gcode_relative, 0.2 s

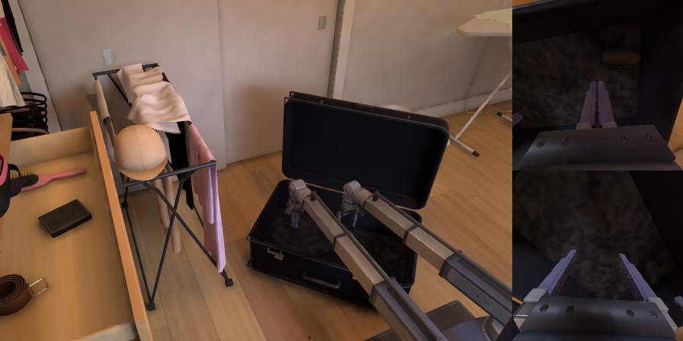R 797 -40 266, 0 0 -100, 0 100 0, 80. L 903 179 266, -1 0 -100, 76 65 0, 3. Camera -307 903 1669, 73 -31 -61, -40 -92 0

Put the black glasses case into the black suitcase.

T2 G91 G1 X-0.1 Y0.3 Z0.0 A-0.1 B-0.1 C0.0 S3.0
